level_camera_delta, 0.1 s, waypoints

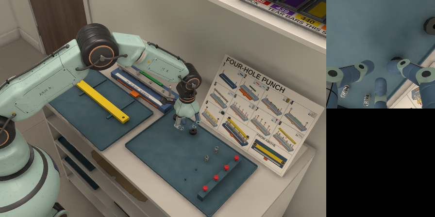R 85 1038 891, 1 100 0, 69 -1 72, 21, tips 0 -19 147, 16 9 146, -16 9 147. Base. Camera 1125, 0 73 69, 100 0 0

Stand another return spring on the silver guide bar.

R543507437501499496500t500501499i500500500m500500500 B500500500
